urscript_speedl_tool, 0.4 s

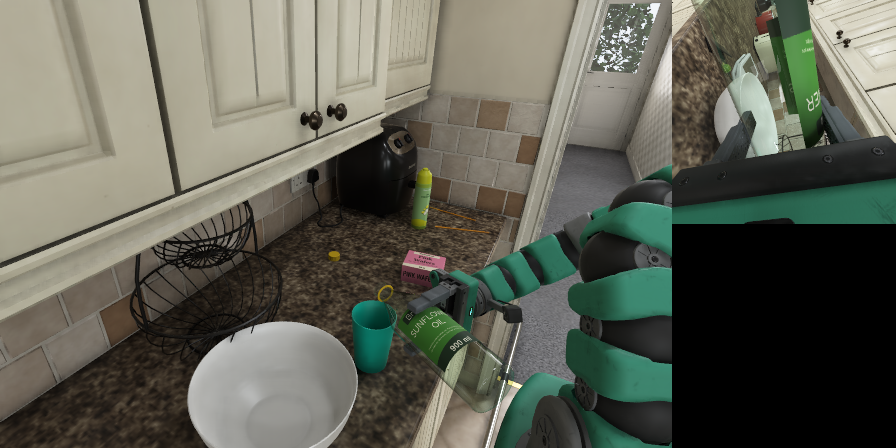R 132 422 469, -82 -1 -57, -2 -100 4, 73. Camera 624, 1 46 89, 100 -2 0

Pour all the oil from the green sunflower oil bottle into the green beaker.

speedl(in_tool([-0.103, 0.114, -0.099, 0.11, -0.24, -0.78]), a=5)
rq_move(127)
